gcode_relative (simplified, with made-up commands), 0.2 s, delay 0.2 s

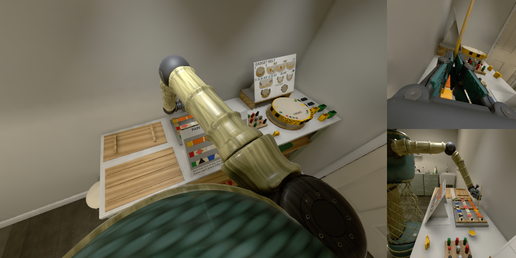R 842 -450 162, -8 -100 0, -100 8 0, 7. Base. Head -27 50. Camera 120 -35 818, 58 -29 -76, -45 -89 0

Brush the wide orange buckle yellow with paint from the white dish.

G91 G1 X-25.6 Y-47.4 Z-4.2 A5.3 B-0.3 C0.1 S0.1
